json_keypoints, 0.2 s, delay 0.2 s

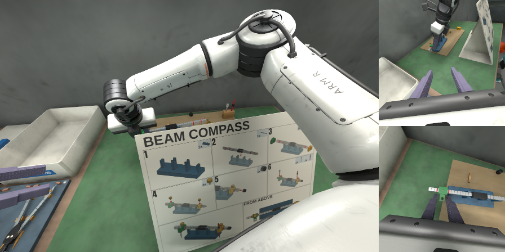R 554 -16 81, 41 -6 -91, -13 -99 0, 29. L 428 228 160, 29 -76 -57, -93 -36 0, 60. Base. Head -25 42. Camera 146 -35 463, 68 -31 -67, -42 -91 0
{"right": {"points": [505.1, -9.5, 190.4, 557.4, 8.0, 81.0, 550.9, -40.9, 81.2]}, "left": {"points": [392.7, 319.8, 229.3, 390.4, 213.8, 160.3, 465.0, 242.3, 160.3]}, "base": [0.0, 0.0, 0.000], "head": [-0.428, 0.729]}

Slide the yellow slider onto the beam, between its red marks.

{"right": {"points": [492.6, -40.3, 232.8, 544.9, -2.4, 123.4, 539.4, -85.6, 123.7]}, "left": {"points": [392.6, 319.8, 229.3, 390.3, 213.8, 160.4, 465.0, 242.4, 160.4]}, "base": [-0.1, 0.0, 0.000]}
